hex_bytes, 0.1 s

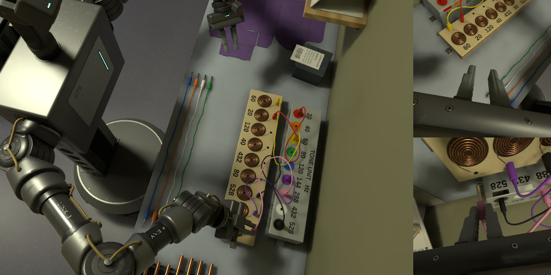R 139 1023 98, 73 65 -19, 26 0 97, 13. L 86 927 690, 23 74 -63, -94 0 -34, 22. Base. Camera 1138, 0 93 36, 100 0 0

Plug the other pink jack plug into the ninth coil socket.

8157FF812800800800FFF800800800800800800CBA800800800
